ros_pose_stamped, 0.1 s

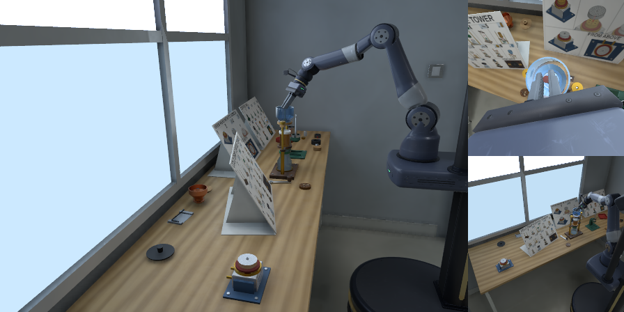R 640 -90 1117, 50 29 -81, 50 -86 0, 12. Base. Camera 384 1560 1420, 29 -91 -31, -96 -29 -4
pose: {position: {x: 0.6400, y: -0.0902, z: 1.1171}, orientation: {x: -0.919, y: -0.248, z: -0.295, w: 0.080}}
gripper: {position: 0.0124}
base: {forward: 0.0000, left: 0.0000, turn_left: 0.000}

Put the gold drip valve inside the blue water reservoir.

pose: {position: {x: 0.6403, y: -0.0910, z: 1.1114}, orientation: {x: -0.919, y: -0.248, z: -0.295, w: 0.080}}
gripper: {position: 0.0000}
base: {forward: 0.0000, left: -0.0001, turn_left: 0.000}
